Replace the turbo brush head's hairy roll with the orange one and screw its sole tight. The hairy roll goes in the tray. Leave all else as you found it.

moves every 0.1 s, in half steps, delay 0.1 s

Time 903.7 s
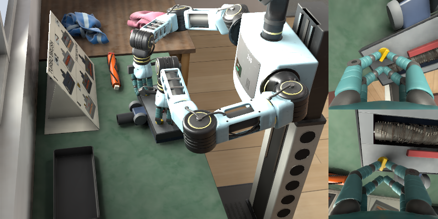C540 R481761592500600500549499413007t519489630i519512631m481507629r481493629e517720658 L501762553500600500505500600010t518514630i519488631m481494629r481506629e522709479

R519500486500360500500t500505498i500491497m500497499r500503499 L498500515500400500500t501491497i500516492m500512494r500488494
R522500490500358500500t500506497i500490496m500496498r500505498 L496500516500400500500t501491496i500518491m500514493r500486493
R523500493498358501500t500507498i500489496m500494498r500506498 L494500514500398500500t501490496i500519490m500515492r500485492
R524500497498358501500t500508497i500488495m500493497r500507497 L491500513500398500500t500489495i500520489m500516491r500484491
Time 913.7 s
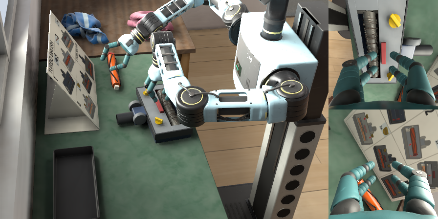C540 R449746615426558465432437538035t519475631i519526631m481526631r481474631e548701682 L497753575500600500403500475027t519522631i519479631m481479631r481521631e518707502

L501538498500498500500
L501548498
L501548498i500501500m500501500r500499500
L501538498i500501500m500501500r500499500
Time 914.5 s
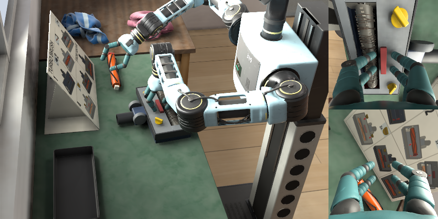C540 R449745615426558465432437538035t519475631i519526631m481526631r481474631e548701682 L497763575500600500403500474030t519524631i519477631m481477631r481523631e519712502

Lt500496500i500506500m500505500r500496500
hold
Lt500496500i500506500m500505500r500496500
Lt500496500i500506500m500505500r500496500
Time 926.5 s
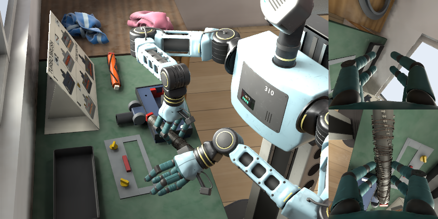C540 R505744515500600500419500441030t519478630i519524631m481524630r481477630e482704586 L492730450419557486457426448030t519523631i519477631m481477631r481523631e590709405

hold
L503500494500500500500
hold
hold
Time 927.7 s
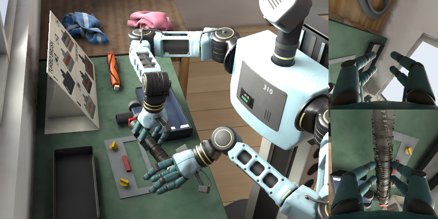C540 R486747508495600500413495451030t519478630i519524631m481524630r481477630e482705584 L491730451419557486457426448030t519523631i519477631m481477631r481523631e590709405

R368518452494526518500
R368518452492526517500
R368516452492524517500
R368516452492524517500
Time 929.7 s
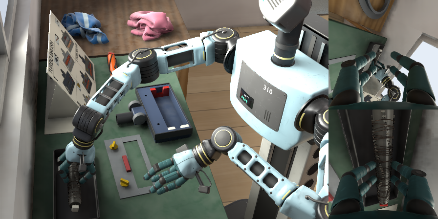C540 R431763487475597496405474484030t519478630i519524631m481524630r481477630e483708556 L491730451419557486457426448030t519523631i519477631m481477631r481523631e590709405

R500532500498502502500
R502526500
hold
hold
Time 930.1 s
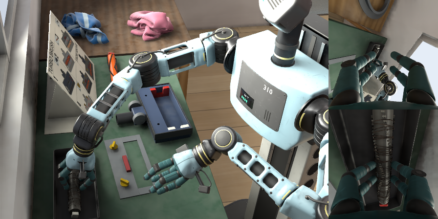C540 R431770486474596496405474485030t519478630i519524631m481524630r481477630e484711555 L491730451419557486457426448030t519523631i519477631m481477631r481523631e590709405

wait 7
Rt500514496i500476491m500477491r500522492
Rt500499500i500500499m500499500r500499500
Rt500498500i500502500m500502500r500498500
Rt500496500i500504500m500504500r500496500
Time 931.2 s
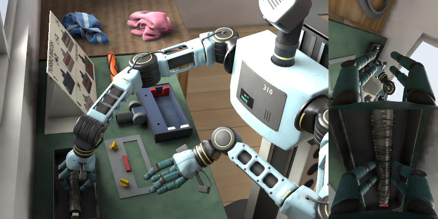C540 R431770486474596495405474485031t519476630i519524631m481524631r481476631e484711555 L491730451419557486457426448030t519523631i519477631m481477631r481523631e590709405

Rt500495500i500505500m500505500r500495500
Rt500494500i500506500m500505500r500494500
Rt500496500i500504500r500496500
hold
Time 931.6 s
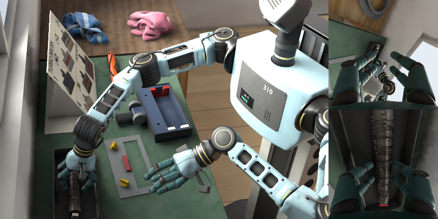C540 R431770486474596495405473485042t519471630i519529631m481529631r481471631e484711555 L491730451419557486457426448030t519523631i519477631m481477631r481523631e590709405

R506486503
R512462503
R520434506498498500500
R527412508494498501500
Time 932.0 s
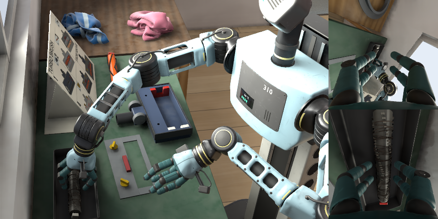C540 R432766486474596495405473485046t519469630i519531631m481531631r481469631e483709557 L491730451419557486457426448030t519523631i519477631m481477631r481523631e590709405

R535402509479494508500t500495500i500505500m500505500r500495500
R541400512456490516500t500495500
R547402516438486523500t500496500
R549406518427482526500t500498500
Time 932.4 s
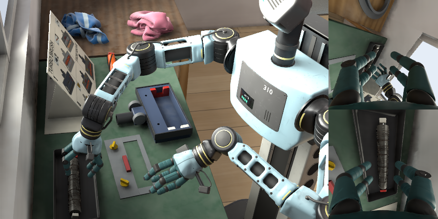C540 R437750487468593480407465486053t519465630i519535631m481534631r481466631e481706574 L491730451419557486457426448030t519523631i519477631m481477631r481523631e590709405

R549412518427480526500
R545420514430482524500t500499501
R539434511440484521500
R531452509454488516500
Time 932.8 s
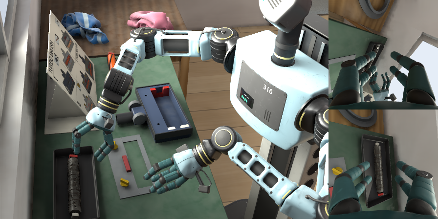C540 R444737489460574445414449494055t519464630i519536631m481535631r481465631e484708592 L491730451419557486457426448030t519523631i519477631m481477631r481523631e590709405

R522468506471492510500
hold
hold
R502498500498498502500
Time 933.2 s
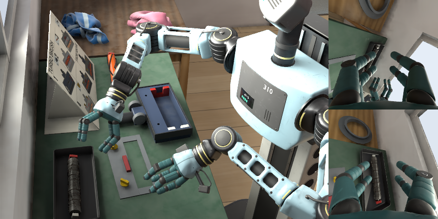C540 R448730490459557429418442501056t519463631i519536631m481536631r481465631e488709602 L491730451419557486457426448030t519523631i519477631m481477631r481523631e590709405

hold
hold
R502498500 B500499499
B498495491
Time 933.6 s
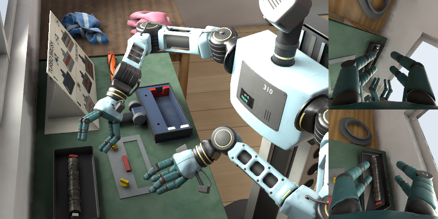C540 R448730490459557429419442501056t519463631i519536631m481536631r481465631e488709603 L491730451419557486457426448030t519523631i519477631m481477631r481523631e590709406

B495487476
B491478459
B488471445
B486467436
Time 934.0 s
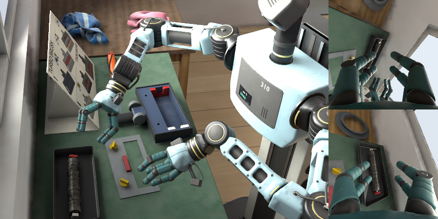C540 R445730503454557432419442506056t519463631i519536631m481536631r481465631e492709615 L486731462418557492453427451030t519523631i519477631m481477631r481523631e581709411

B485465433
B485465434
B486468441
B489474452
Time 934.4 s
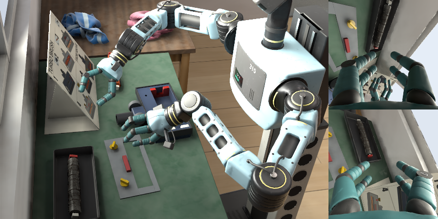C540 R441730556440557443422442523056t519463631i519536631m481536631r481465631e514709656 L472730506419557509444426462030t519523631i519477631m481477631r481523631e552709437

B493483466
B497492483
hold
hold
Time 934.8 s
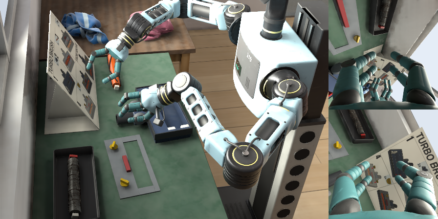C540 R443730576436557448424442530056t519463631i519536631m481536631r481465631e521709665 L470730524420557516441426467030t519523631i519477631m481477631r481523631e546709445

hold
hold
R506498515493510490500 L503498503
R507498523486520479500
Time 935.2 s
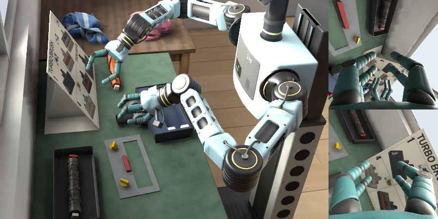C540 R443730574436557448424442530056t519463631i519536631m481536631r481465631e521709665 L470730523420557516441426467030t519523631i519477631m481477631r481523631e545709445

R509498537477534465500
R510496549471544456500
R513498559467552451500
R514496563467556449500
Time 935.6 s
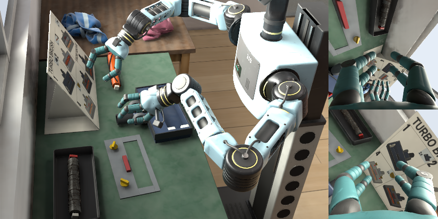C540 R444730581438563453423464552056t519463631i519536631m481536631r481465631e524708668 L470730523420557516441426467030t519523631i519477631m481477631r481523631e546709445

R514498563467558449500
R512496563469562449500
R511498561469564451500
R511498561470566454500
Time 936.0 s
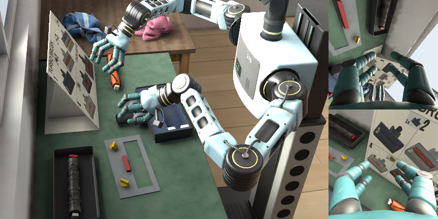C540 R446730592444572460440498580056t519463631i519536631m481536631r481465631e527706671 L470730523420557516441426467030t519523631i519477631m481477631r481523631e546709445

R513498561473566456500
R512496563473568458500
R514496563475570457500
R512498563476570459500
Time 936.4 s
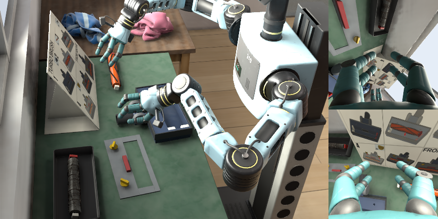C540 R447730602449579467473522594056t519463631i519536631m481536631r481465631e528705672 L470730523420557516441426467030t519523631i519477631m481477631r481523631e546709445

R512498563479572462500
R512498563479574464500
R513498561482576466500
R513498561482576468500
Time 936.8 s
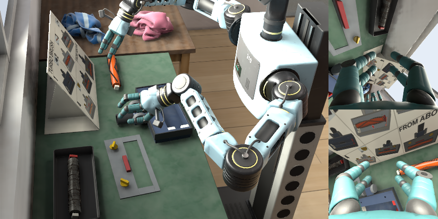C540 R449730614457587476525537589056t519463631i519536631m481536631r481465631e530703674 L470730523420557516441426467030t519523631i519477631m481477631r481523631e546709445

R513498561485578469500
R512496563485578471500
R511496561488580472500
R512500563488580474500e501488502
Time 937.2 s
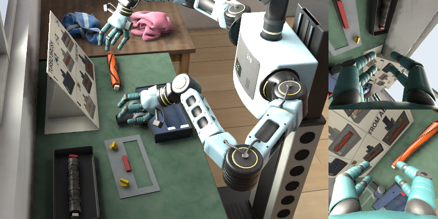C540 R451730625465592485568536564056t519463631i519536631m481536631r481465631e531703674 L470730523420557516441426467030t519523631i519477631m481477631r481523631e546709445

R514516565491580476500
R515536566492574479500
R514574563496554487500
R512606555500532492500
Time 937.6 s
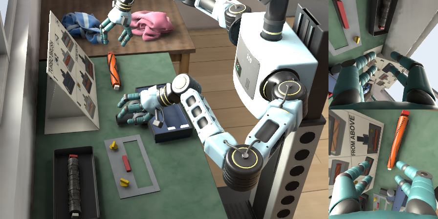C540 R453732635472596493591529529056t519463631i519536631m481536631r481465631e532701675 L470730523420557516441426467030t519523631i519477631m481477631r481523631e546709445

R511618545
R510612537
R508586527
R507560517
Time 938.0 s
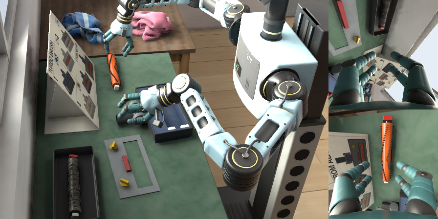C540 R454753644475597496596525516056t519463631i519536631m481536631r481465631e538704678 L470730523420557516441426467030t519523631i519477631m481477631r481523631e546709445

R505532509
hold
hold
hold
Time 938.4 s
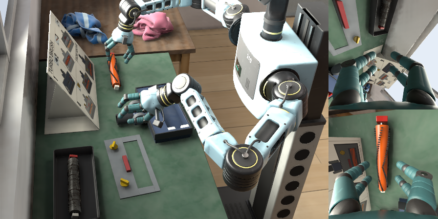C540 R455759646475597496595525516056t519463631i519536631m481536631r481465631e539704678 L470730523420557516441426467030t519523631i519477631m481477631r481523631e546709445

hold
hold
hold
R501498498
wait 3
R493516498
R487536499499502502500
R483550499
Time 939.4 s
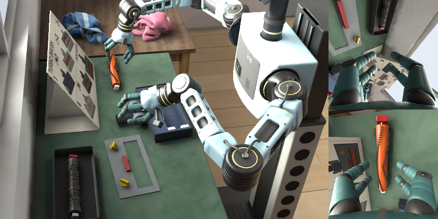C540 R455759646475597496595525516056t519463631i519536631m481536631r481465631e539705678 L470730523420557516441426467030t519523631i519477631m481477631r481523631e546709445

R487552498
R489544497
R493534498
R498520499
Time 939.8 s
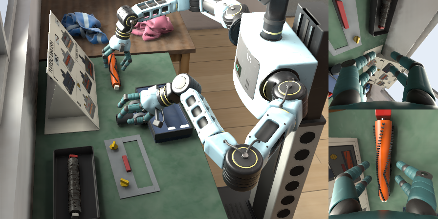C540 R451769646474597496595526515056t519463631i519536631m481536631r481465631e536708676 L470730523420557516441426467030t519523631i519477631m481477631r481523631e546709445

hold
R502502499500500500500
Rt500506500i500494501m500494501r500506501
Rt500512500i500488501m500488501r500512501
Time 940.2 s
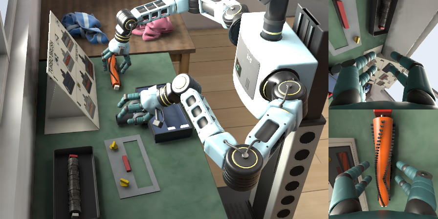C540 R451771646474597496595526515056t519464631i519536631m481536631r481465631e536708676 L470730523420557516441426467030t519523631i519477631m481477631r481523631e546709445

Rt500512499i500488500m500488500r500512500
Rt500511500i500488500m500489500r500511500
Rt500507498i500488497m500488497r500511497
Rt500516495i500474490m500474490r500526490
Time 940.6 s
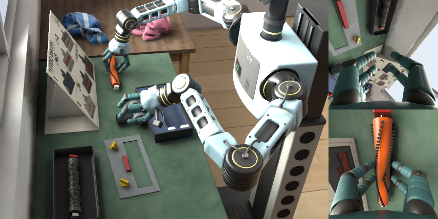C540 R451771646474597496595526515033t519475631i519525632m481525632r481475631e536708676 L470730523420557516441426467030t519523631i519477631m481477631r481523631e546709445

Rt500526487i500461478m500460478r500539478
Rt500527487i500459476m500459476r500541476
R501496498i500460477r500540477
R501484498t500525489r500539478
